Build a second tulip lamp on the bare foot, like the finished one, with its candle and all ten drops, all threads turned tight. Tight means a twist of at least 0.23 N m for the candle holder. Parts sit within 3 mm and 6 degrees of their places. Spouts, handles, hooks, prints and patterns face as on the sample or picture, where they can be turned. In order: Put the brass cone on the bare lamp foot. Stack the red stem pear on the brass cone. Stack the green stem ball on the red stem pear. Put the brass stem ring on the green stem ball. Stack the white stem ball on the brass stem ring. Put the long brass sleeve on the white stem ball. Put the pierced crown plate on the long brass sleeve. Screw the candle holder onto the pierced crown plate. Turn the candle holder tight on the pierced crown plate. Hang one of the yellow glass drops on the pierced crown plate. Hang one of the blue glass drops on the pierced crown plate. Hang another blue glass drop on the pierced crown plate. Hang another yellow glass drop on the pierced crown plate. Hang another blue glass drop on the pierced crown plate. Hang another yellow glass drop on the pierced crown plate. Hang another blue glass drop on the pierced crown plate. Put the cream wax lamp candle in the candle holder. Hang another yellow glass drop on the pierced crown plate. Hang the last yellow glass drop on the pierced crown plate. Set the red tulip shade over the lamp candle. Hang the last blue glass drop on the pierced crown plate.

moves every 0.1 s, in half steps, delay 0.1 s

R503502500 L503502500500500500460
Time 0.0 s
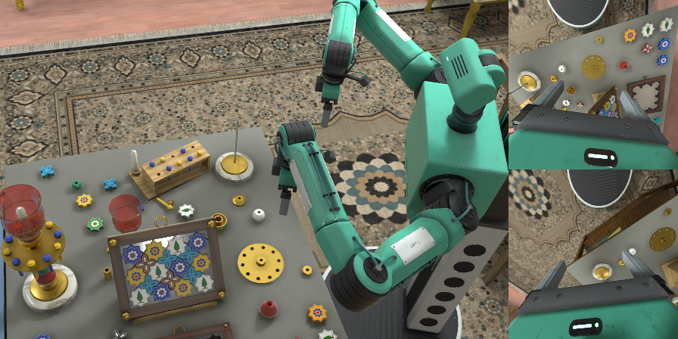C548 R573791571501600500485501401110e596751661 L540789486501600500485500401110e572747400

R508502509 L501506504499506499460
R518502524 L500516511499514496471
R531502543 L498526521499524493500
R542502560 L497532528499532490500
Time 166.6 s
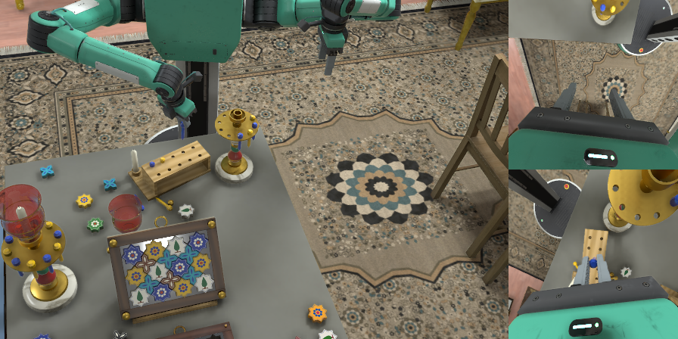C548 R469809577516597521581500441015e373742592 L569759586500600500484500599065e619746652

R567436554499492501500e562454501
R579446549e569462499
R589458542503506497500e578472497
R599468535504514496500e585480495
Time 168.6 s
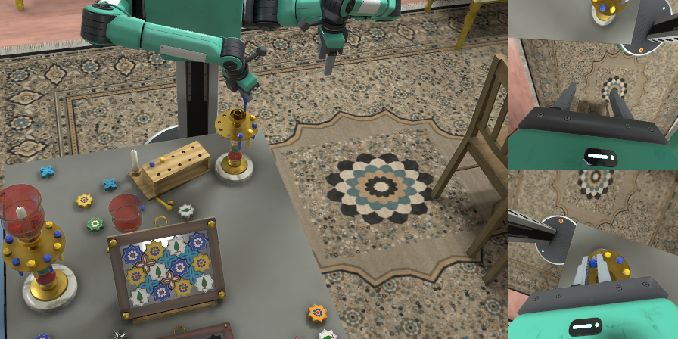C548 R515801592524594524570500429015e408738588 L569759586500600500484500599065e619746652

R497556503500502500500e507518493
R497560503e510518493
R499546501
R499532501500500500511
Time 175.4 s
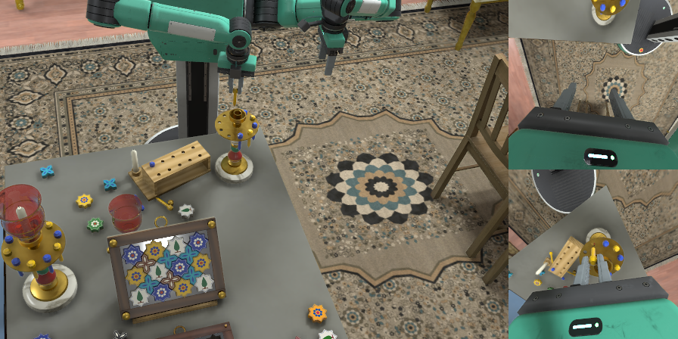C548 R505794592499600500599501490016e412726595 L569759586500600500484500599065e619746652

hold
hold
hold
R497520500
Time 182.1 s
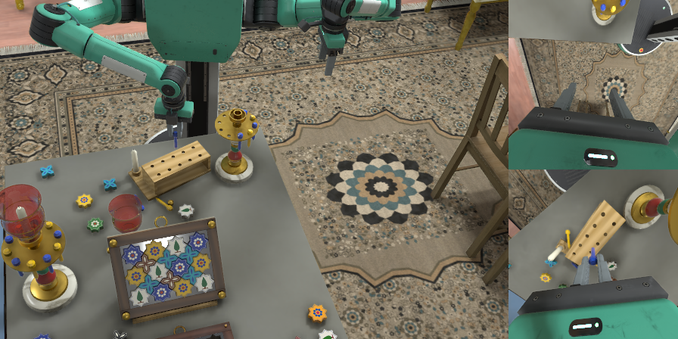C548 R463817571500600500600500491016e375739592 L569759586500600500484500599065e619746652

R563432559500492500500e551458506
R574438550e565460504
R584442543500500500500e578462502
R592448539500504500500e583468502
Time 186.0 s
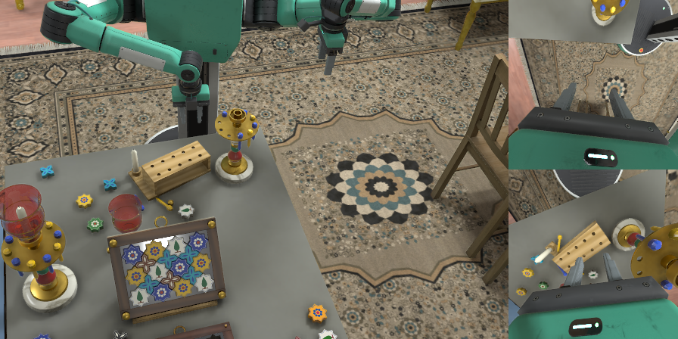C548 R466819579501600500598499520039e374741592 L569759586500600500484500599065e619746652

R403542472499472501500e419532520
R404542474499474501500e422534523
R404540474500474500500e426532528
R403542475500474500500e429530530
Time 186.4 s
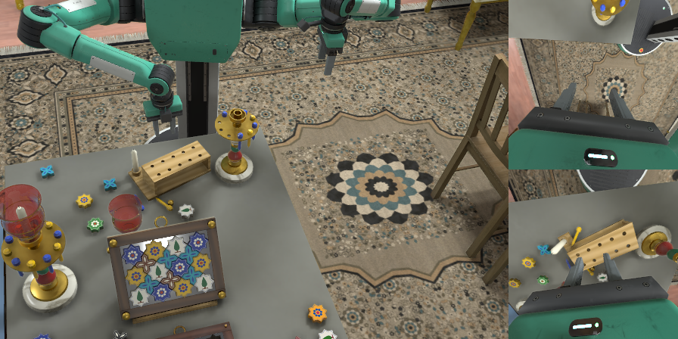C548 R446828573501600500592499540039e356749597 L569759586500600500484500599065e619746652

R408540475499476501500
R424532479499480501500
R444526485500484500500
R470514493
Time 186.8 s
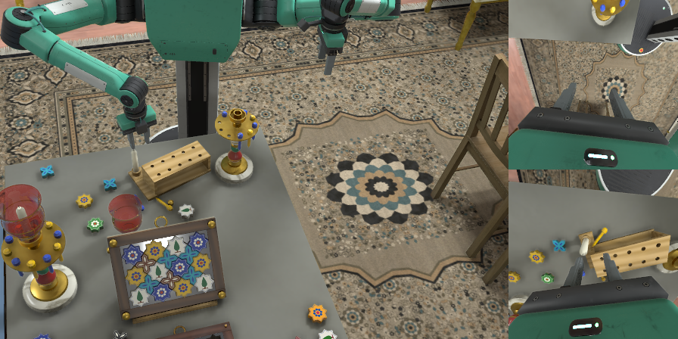C548 R428835567501600500584499554039e344755603 L569759586500600500484500599065e619746653

R490504498499498501500
hold
hold
R497502503500500500500
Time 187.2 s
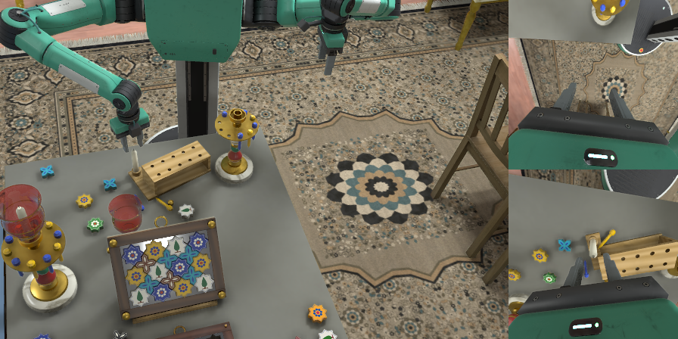C548 R426836567500600500583500556039e344755603 L569759586500600500484500599065e619746653

R497502503
hold
hold
hold
R499516501
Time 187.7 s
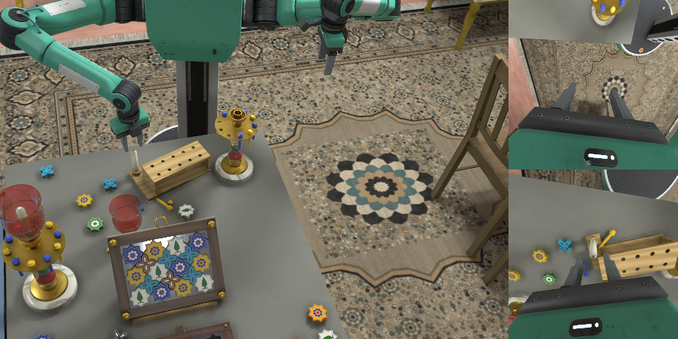C548 R426836567500600500583500556039e344755603 L569759586500600500484500599065e619746652

R499532501
R499542501
R500540500500500500487
R499534501e507508493
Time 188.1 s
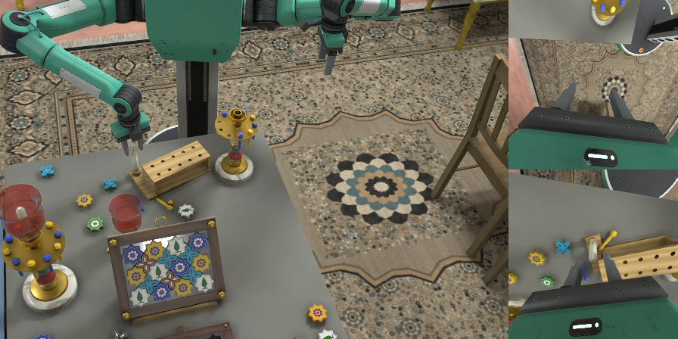C548 R426843567500600500583500556035e345759602 L569759586500600500484500599065e619746653

R499526501
hold
R499506501
hold
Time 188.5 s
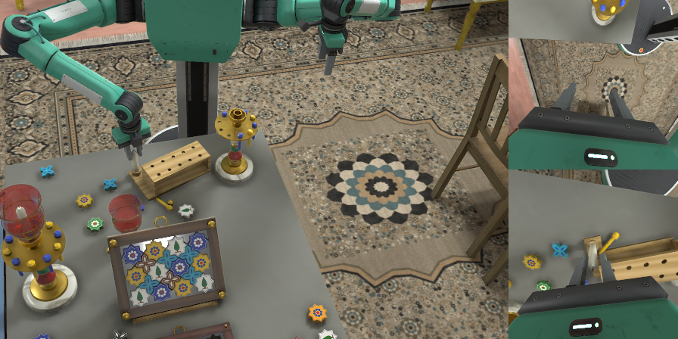C548 R426847567500600500583500557026e345760601 L569759586500600500484500599065e619746652

R497502503500500500474
hold
hold
hold
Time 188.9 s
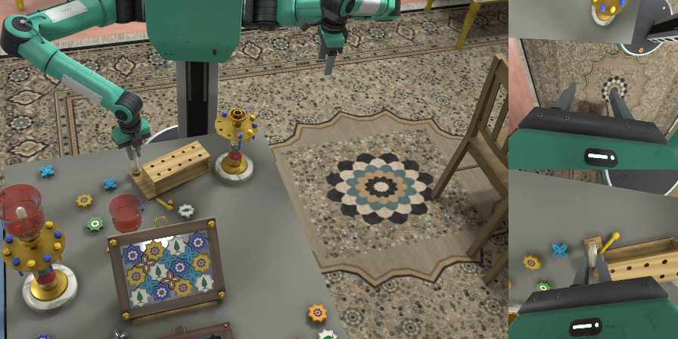C548 R426847567500600500583500556016e345760601 L569759586500600500484500599065e619746652

R499488501
R499468501
R507448501
R521436504
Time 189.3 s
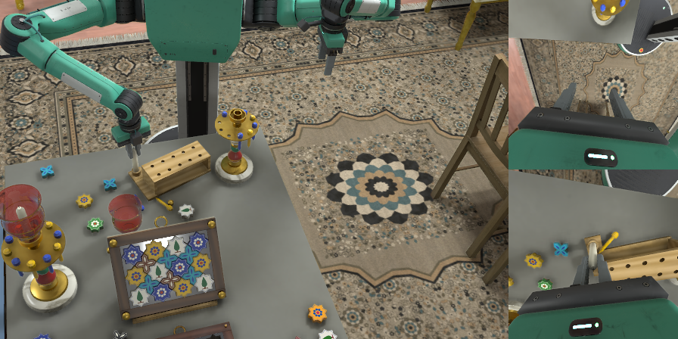C548 R426843566500600500583500556016e345757602 L569759586500600500484500599065e619746652

R542430506500502500500e530458490
R564432508501504501500e550454479
R579432509501504501500e564454474
R581434511503504500500e567458477
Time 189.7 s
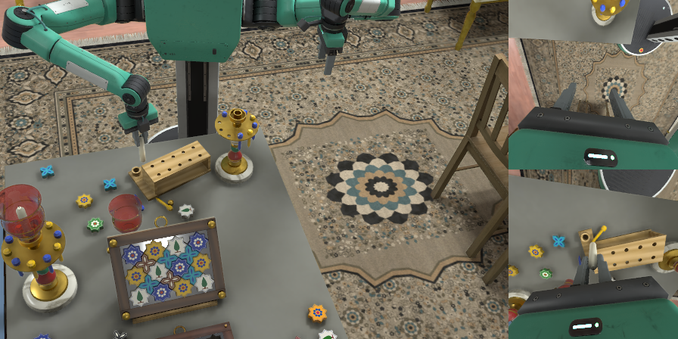C548 R439826568499600501584500555016e354748598 L569759586500600500484500599065e619746653

R581432511503504500500
R579432509501504501500
R581432511500504500500
R581434511501504499500
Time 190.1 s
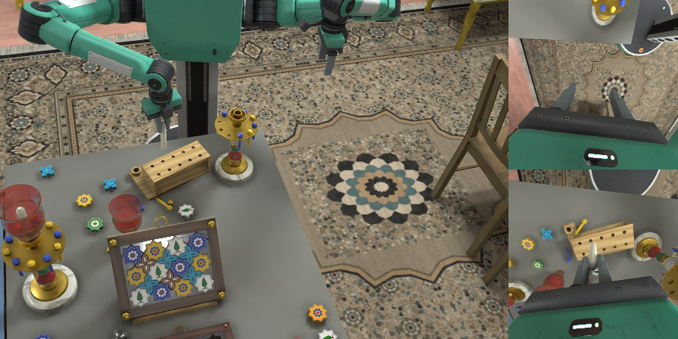C548 R455813569498600502585500552016e369740594 L569759586500600500484500599065e619746652

R578434511503504500500e574460492
R578434511501504501500e578458497
R581432511500504500500e579464498
R581432511500504500500e581470499
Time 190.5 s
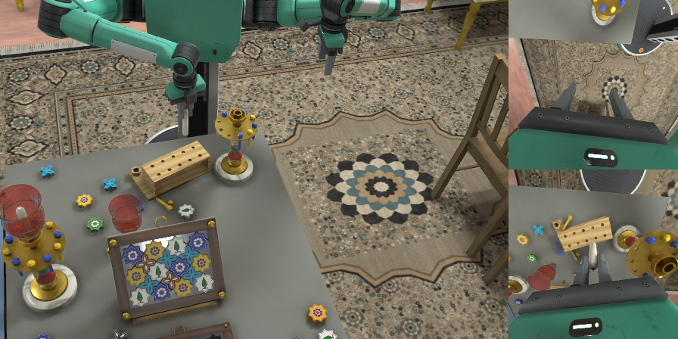C548 R473798571498600503587500550016e385732593 L569759586500600500484500599065e619746652

R579434509e582470504
R580438514e583472508
R585442518499496499500e585476509
R587450524497492497500e585480512
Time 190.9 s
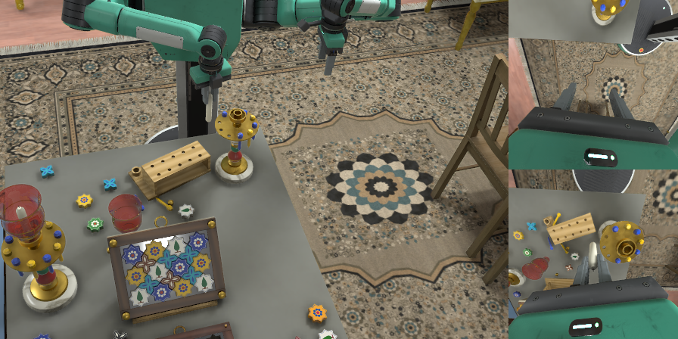C548 R491784573498600504587500549016e403726594 L569759586500600500484500599065e619746652

R579460526496488496500e575484514
R559474523496488496500e556488512
R537486517496490496500e535494507
R513494507
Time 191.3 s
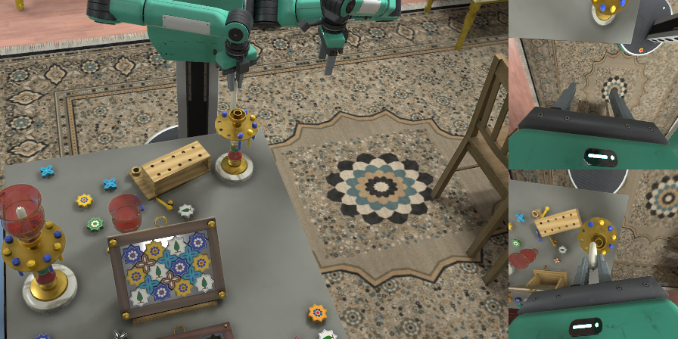C548 R506776578500600501583500556016e415724596 L569759586500600500484500599065e619746652

R500500503
hold
hold
hold
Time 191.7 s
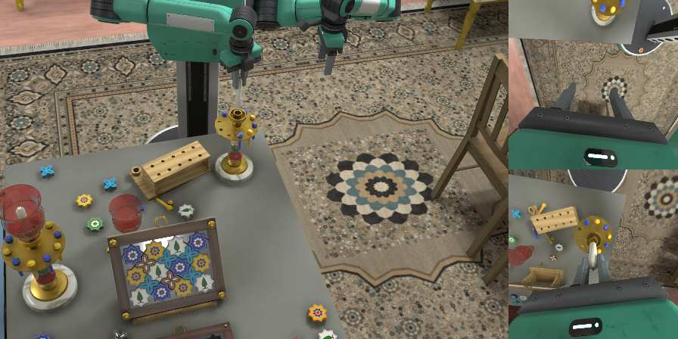C548 R507776578500600500582500557016e415724596 L569759586500600500484500599065e619746652

R499518504
R500534506
R499536504
R497532503
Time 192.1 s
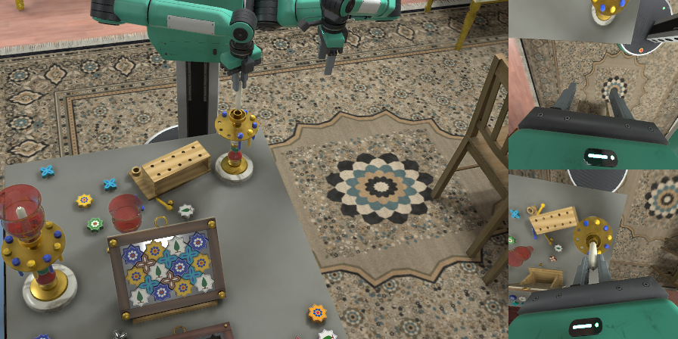C548 R508780578500600500582500557016e415726595 L569759586500600500484500599065e619746652

R497528503
R497526503
R497528503
R497530503
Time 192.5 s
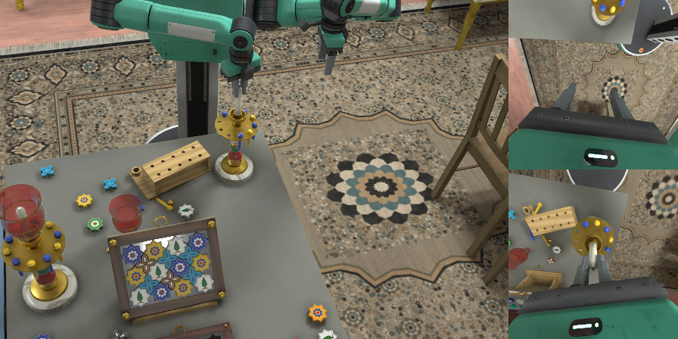C548 R508786578500600500582500557016e415728594 L569759586500600500484500599065e619746652

R499528501
R499534501
R499536501
R499536501501500501500
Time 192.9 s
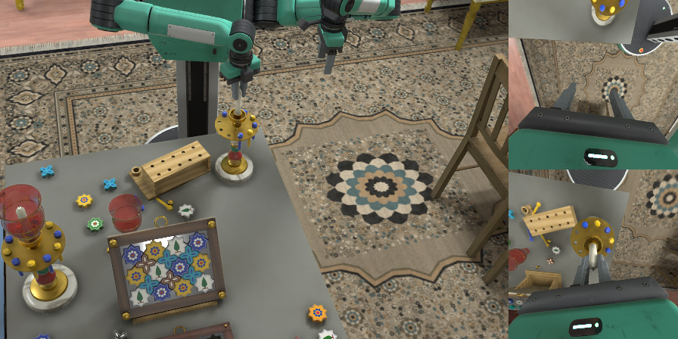C548 R508787579501600500582500557016e415729593 L569759586500600499484501599065e619746652

hold
hold
R499528501
R499520501e503500500
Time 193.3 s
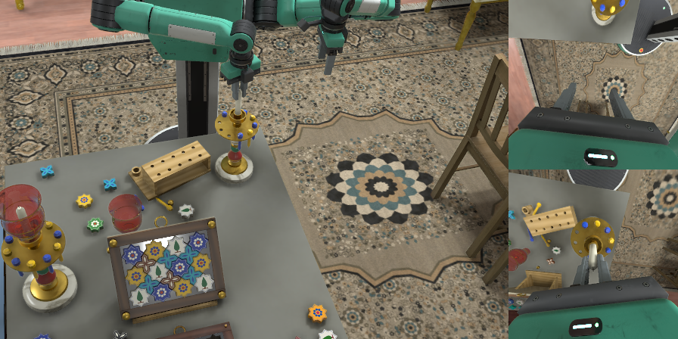C548 R508787579500600500583500556016e415729593 L569759586500600500484500599065e619746652

R499512501e503494503
R497504503500500500513
R497502503
hold
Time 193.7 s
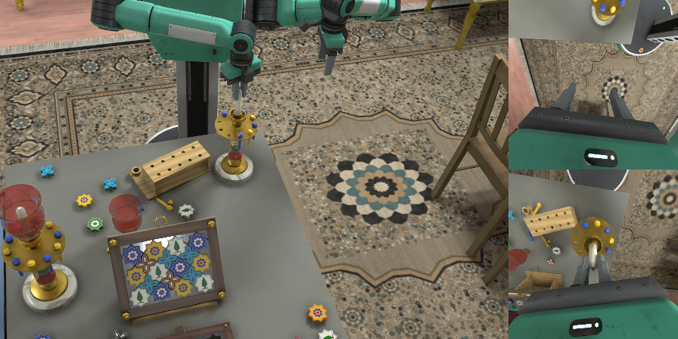C548 R508787578500600500583500556029e415728594 L569759586500600500484500599065e619746652

hold
R497498503
R497490503
R497480503
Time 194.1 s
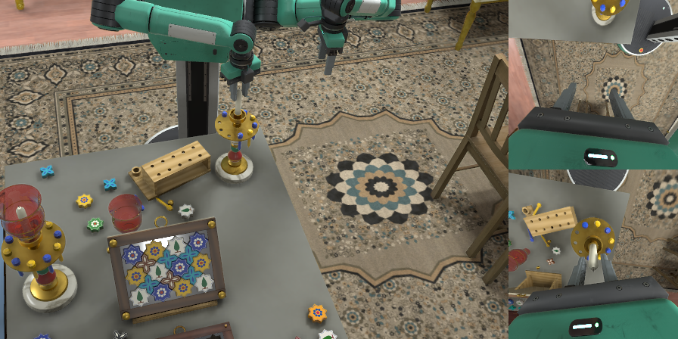C548 R508787578500600500583500556029e415728594 L569759586500600500484500599065e619745652

R497466503
R494458503
R479464513497508497500
R459482524493516496500
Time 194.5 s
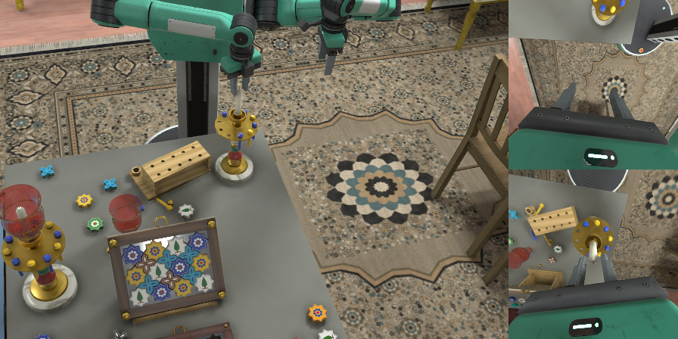C548 R507779579500600500583500556029e413724596 L569759586500600500484500599065e619746652

R439514535490522496500
R425542540489526494504e423476516
R419560543487530493500
R419562540486530494500
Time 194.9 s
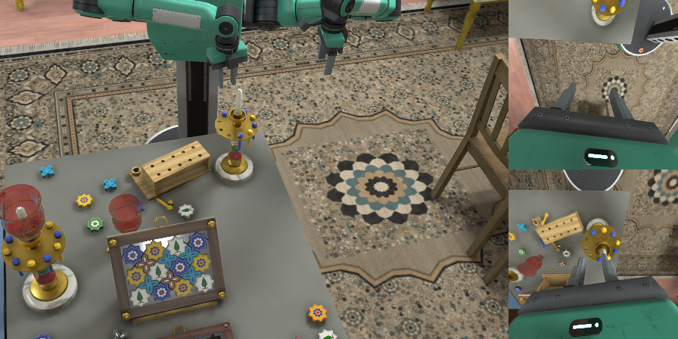C548 R494784586504600492592500540033e396719599 L569759586500600500484500599065e619746652

R422566535487530496500
R423570527489528497500e447490518
R425580518489528497500e459494515
R429582508487526498500e469500508
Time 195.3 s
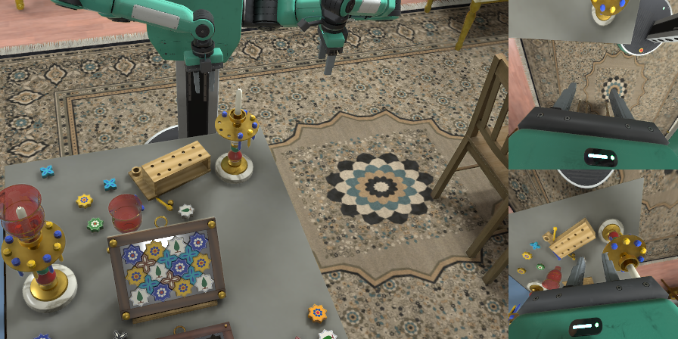C548 R477798592504598481598500520033e384717603 L569759586500600500484500599065e619746652

R434586498489524500500e477510497
R438590488492522500500e485518490
R442592481492520500500e490524484
R444594480492518500500e495530480
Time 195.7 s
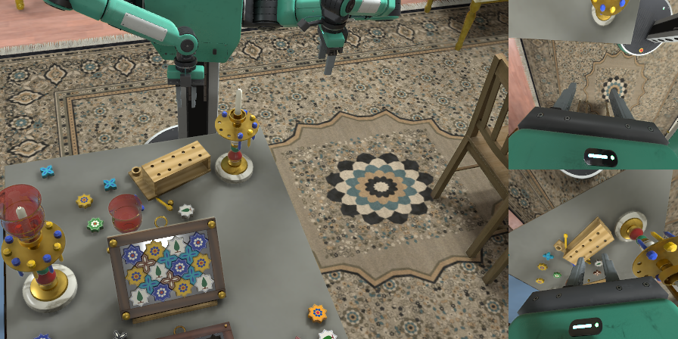C548 R463817591501596473600500502033e381721601 L569759586500600500484500599065e619746652

R445594478490518501500
R446592477490518501500
R445594478490518501500
R445592478492520500500
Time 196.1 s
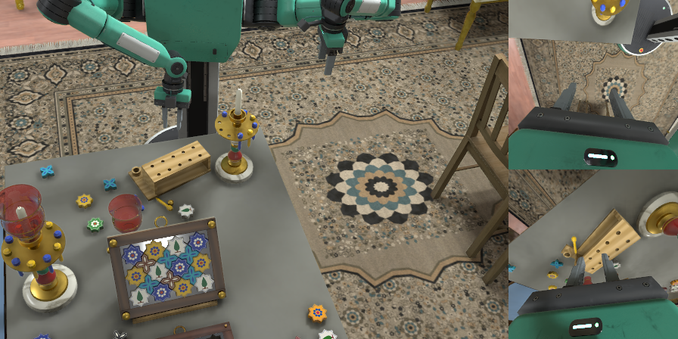C548 R450840585495594466599500487033e380731595 L569759586500600500484500599065e619746652

R446592477490520501500e466590466
R446588477490518501500e442620470
R454574481493514501500e441614482
R466552488496510501500e458580494
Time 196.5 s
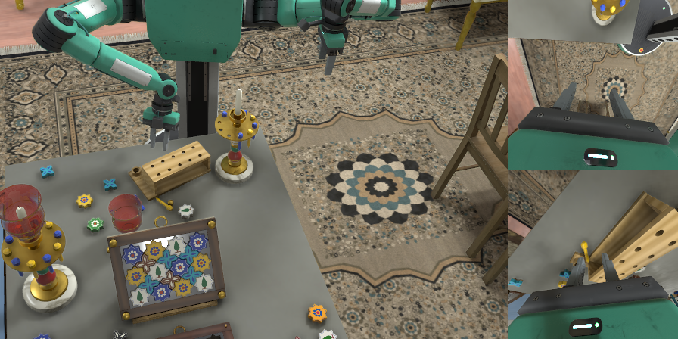C548 R441856580490592462597500475033e371754589 L569759586500600500484500599065e619746652

R482528496496506501500e479542498
hold
R500502500
hold
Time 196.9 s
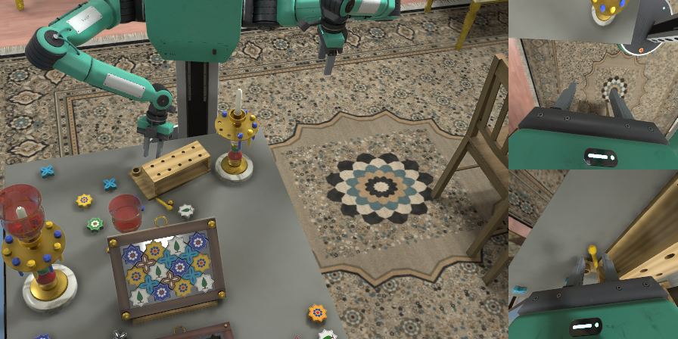C548 R438861579488591460596500472033e368760588 L569759586500600500484500599065e619746653

hold
hold
hold
R497514503500500500497
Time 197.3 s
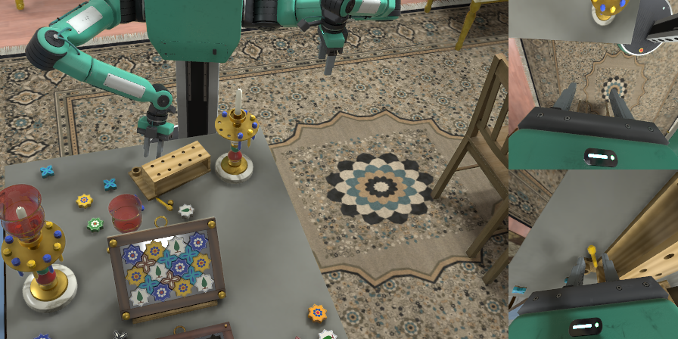C548 R438861579488591460596500472033e368760588 L569759586500600500484500599065e619746652

R496528501500500500497
R496530501e497526497
R496526501e489532500
R496524501e489530500
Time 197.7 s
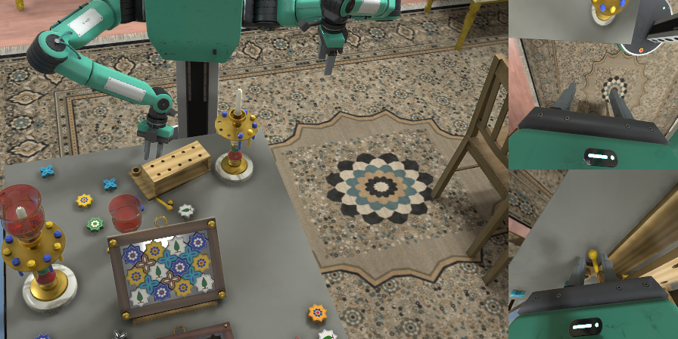C548 R437866579488591460596500472030e367766587 L569759586500600500484500599065e619746652

R497520500e490528501
R499512501
hold
hold
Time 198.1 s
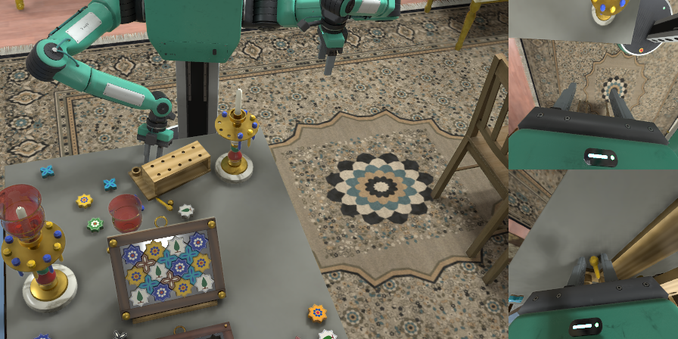C548 R437869579488591460596500472030e366770588 L569759586500600500484500599065e619746652

R500502503500500500470
hold
R499502501
hold
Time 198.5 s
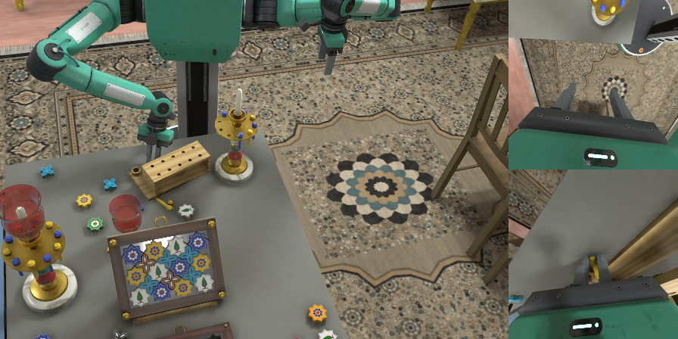C548 R437869579488591460596500472016e366770587 L569759586500600500484500599065e619746652

R499500501
R499490501
R497476503
R499458507504500499500
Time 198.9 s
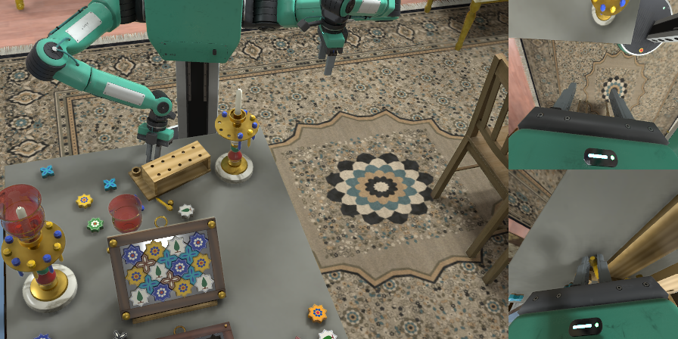C548 R437867579488591460596500472016e366768588 L569759586500600500484500599065e619746652

R500448508506502497500
R500464506504502499500
hold
hold
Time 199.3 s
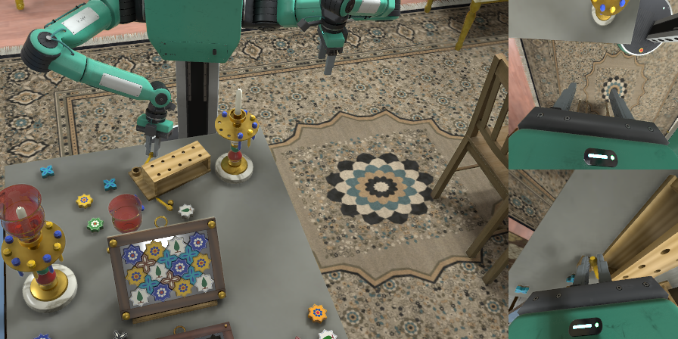C548 R437859580489592463596500471016e363763590 L569759586500600500484500599065e619746652

hold
hold
hold
R501456516514500494500
R505412528530502490500
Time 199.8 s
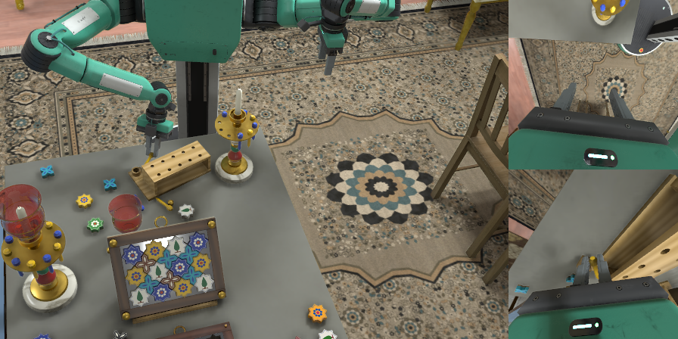C548 R437859580489593464596501471016e362761591 L569759586500600500484500599065e619746652

R508392534534502489500
R508394534534502489500e461444538
R512396530535502488500e467452535
R517402526538502488500e476466527
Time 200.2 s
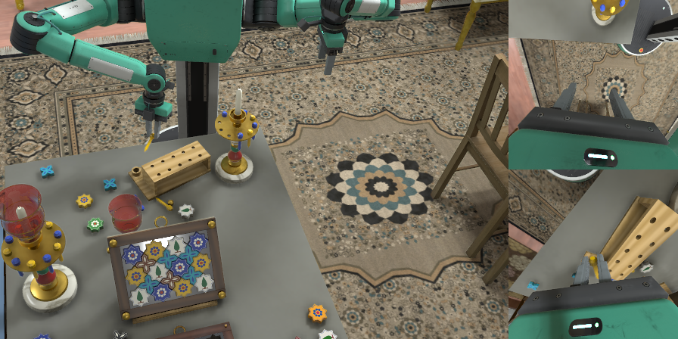C548 R440833587497600491595500469016e353749599 L569759586500600500484500599065e619746652

R524414519538504488500
R534422512537506486500
R542432503537506486500
R548444495535506488500
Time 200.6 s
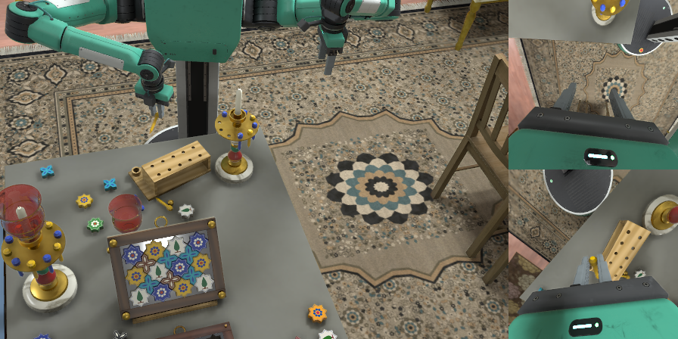C548 R446817590506599516594500466016e353747599 L569759586500600500484500599065e619746652

R554456489534508486500
R560464484536510485500e540516472
R565470478534510483500
R570474474533510485500
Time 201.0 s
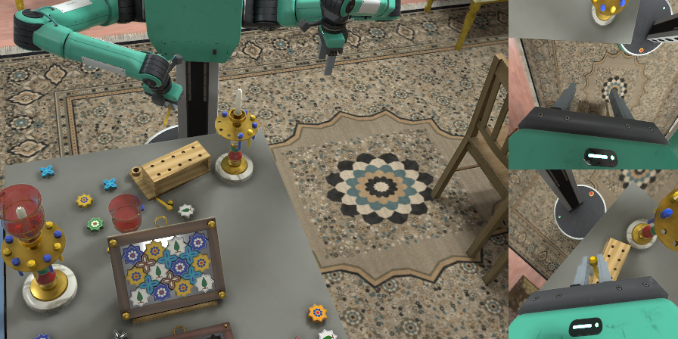C548 R458808586517590540592500460016e362751593 L569759586500600500484500599065e619746652

R570478471533510485500
R571478470533510482500
R571478470533510482500e558538471
R571476470533510482500e561536474
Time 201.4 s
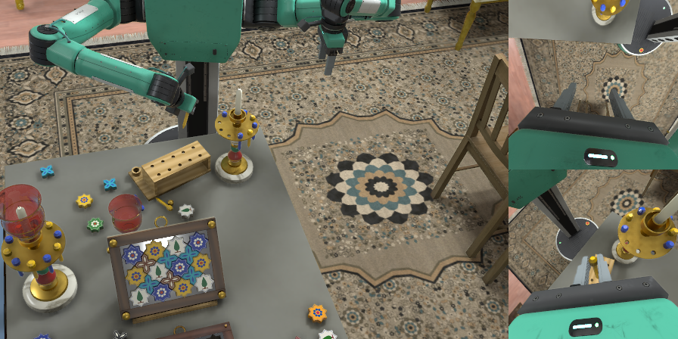C548 R474802580531575559589500454016e374760586 L569759586500600500484500599065e619746652

R572474468531512481500e561540477
R570476468531512481500e561544479
R570476468531510481500e568546481
R570476468530510479500e571542484
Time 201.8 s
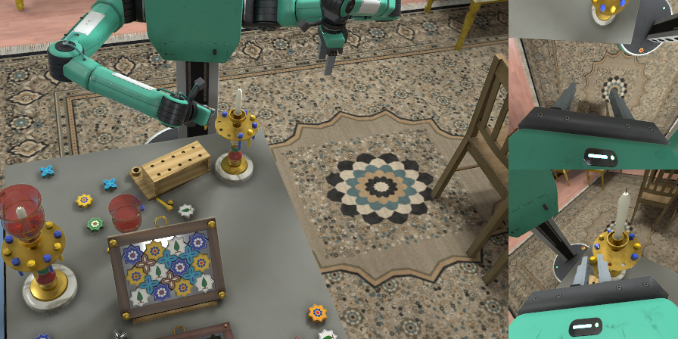C548 R490797572545554572585501447016e387769581 L569759586500600500484500599065e619746652

R560480472524510482500
R544484479520508486500
R521490490511504492500
hold
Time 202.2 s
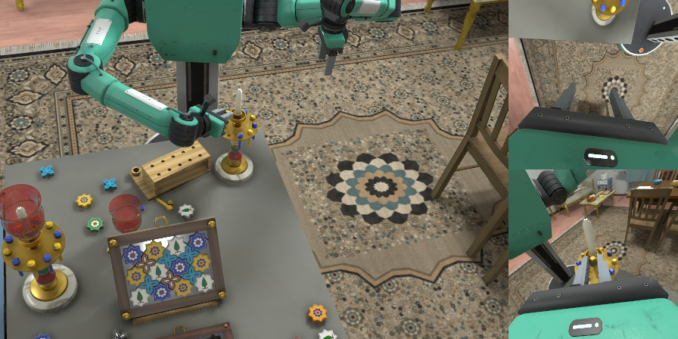C548 R502793566554535577582501442016e396776580 L569759586500600500484500599065e619746652

R499500504
hold
R499502501
hold
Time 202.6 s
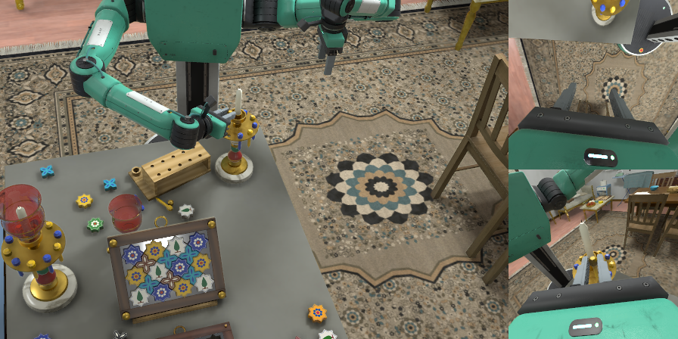C548 R502792566555534577581500442016e396776580 L569759586500600500484500599065e619746652

hold
hold
R497516506
R497534506501500499500
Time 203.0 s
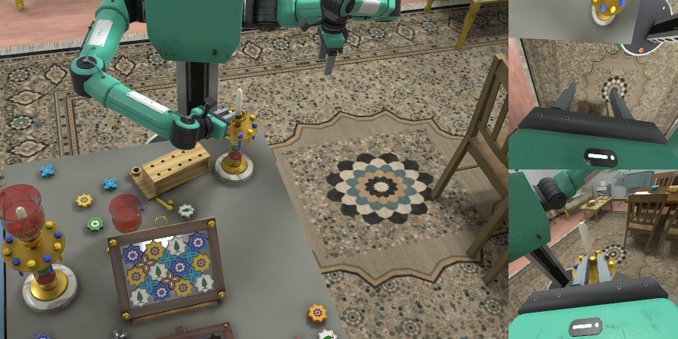C548 R502794567554534577581500442016e396776580 L569759586500600500484500599065e619746652

R497542506
R499546504
R499552504
R497558503e508522500
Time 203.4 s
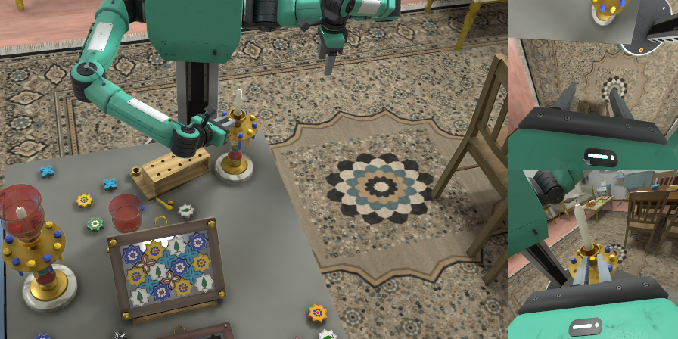C548 R502803567555533577582500442016e396783580 L569759586500600500484500599065e619746652

R497558503e508518500
R497550503
R499532501
hold
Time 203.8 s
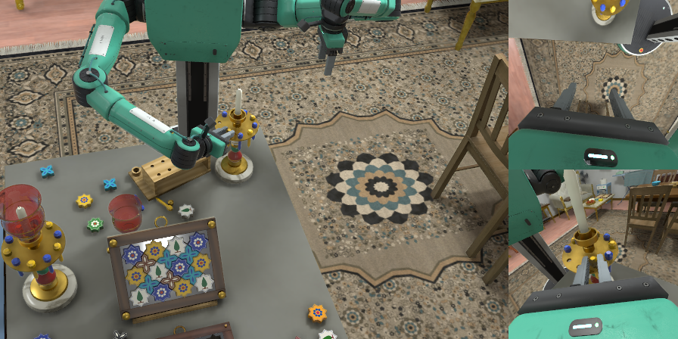C548 R502813567555533577581500442016e397787580 L569759586500600500484500599065e619746652

R497502503
hold
hold
hold
R499504504
